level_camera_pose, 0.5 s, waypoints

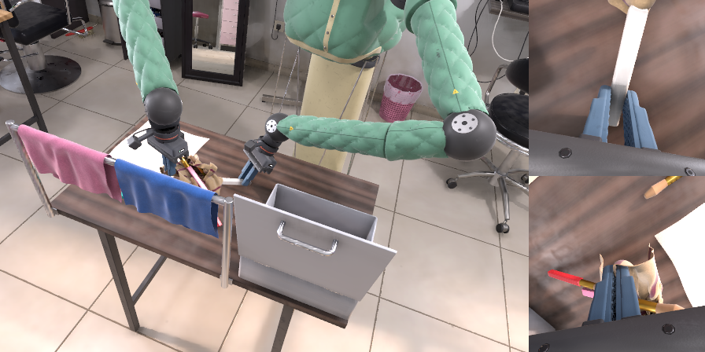R -187 739 766, 0 100 1, -76 0 65, 2. L 19 863 875, -45 86 -24, -48 0 88, 15. Camera 1653, 7 69 72, 100 -10 0
R453685442500600501424500565002 L505716469455586476452500588015

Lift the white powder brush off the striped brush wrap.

R451683440500600500424500565000 L505716469456587476453500588008
